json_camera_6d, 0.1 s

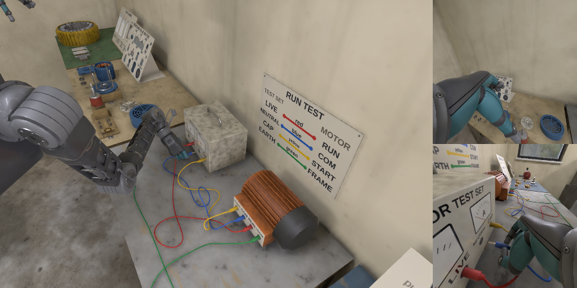R -126 54 1175, 43 56 71, 39 60 -70, 2, tips 18 34 106, 19 57 108, 7 45 62, -10 43 55. L -751 -515 1033, 51 61 61, -24 78 -58, 96, tips 15 12 123, 21 -106 124, 4 -106 125, -13 -107 122. Base. Camera 840, 0 -76 -65
{"right": {"position": [-0.126, 0.054, 1.175], "rotation": [0.818, -0.574, -0.041, 0.386, 0.600, -0.701], "gripper": 0.002, "thumb": [0.018, 0.034, 0.106], "index": [0.019, 0.057, 0.108], "middle": [0.007, 0.045, 0.062], "ring": [-0.010, 0.043, 0.055]}, "left": {"position": [-0.751, -0.515, 1.033], "rotation": [0.827, -0.146, -0.542, -0.241, 0.779, -0.578], "gripper": 0.096, "thumb": [0.015, 0.012, 0.123], "index": [0.021, -0.106, 0.124], "middle": [0.004, -0.106, 0.125], "ring": [-0.013, -0.107, 0.122]}, "base": [0.000, 0.000, 0.000]}

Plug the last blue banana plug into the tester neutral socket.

{"right": {"position": [-0.123, 0.053, 1.175], "rotation": [0.816, -0.577, -0.010, 0.410, 0.592, -0.694], "gripper": 0.000, "thumb": [0.019, 0.040, 0.104], "index": [0.020, 0.051, 0.106], "middle": [0.007, 0.045, 0.062], "ring": [-0.010, 0.043, 0.055]}, "left": {"position": [-0.751, -0.515, 1.033], "rotation": [0.827, -0.146, -0.542, -0.241, 0.779, -0.578], "gripper": 0.096, "thumb": [0.015, 0.012, 0.123], "index": [0.021, -0.106, 0.124], "middle": [0.004, -0.106, 0.125], "ring": [-0.013, -0.107, 0.122]}, "base": [0.000, 0.000, 0.000]}
